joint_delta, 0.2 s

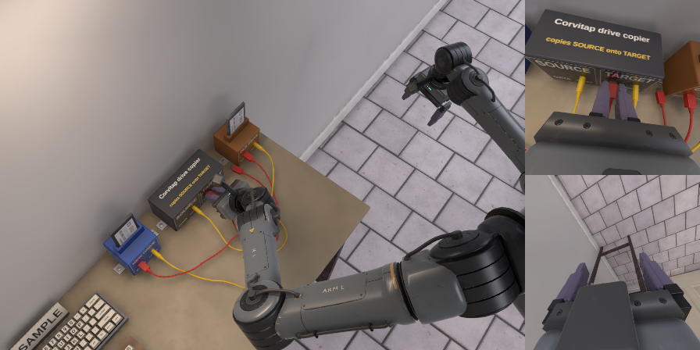R joints 17 -5 -7 88 11 -101 77, 533 -164 962, 6 9 -99, -98 -18 -7, 94. L joints 29 58 -66 85 -2 -44 -86, 564 455 904, 66 31 -68, 41 -91 -1, 16. Torso joints 577. Base. Camera -32 632 2144, 42 -23 -88, -45 -89 2

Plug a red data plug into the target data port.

R507498500493500502500500 L516489509469491515495484
